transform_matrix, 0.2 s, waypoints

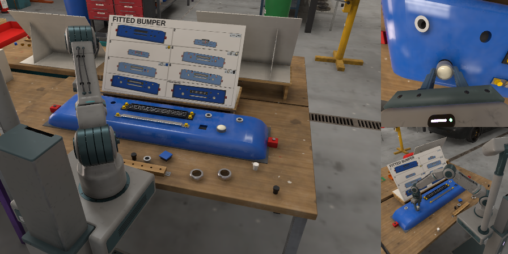R 503 432 102, -3 6 -100, 41 -91 -7, 43. Base. Camera -504 -559 890, 75 33 -57, 41 -91 0
matrix: 0.911 0.411 -0.028 0.503 0.412 -0.909 0.061 0.432 0.000 -0.067 -0.998 0.102; gripper: 0.043
base: 0.000 0.000 0.000

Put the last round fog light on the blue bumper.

matrix: 0.911 0.411 -0.028 0.503 0.412 -0.909 0.061 0.433 0.000 -0.067 -0.998 0.099; gripper: 0.033
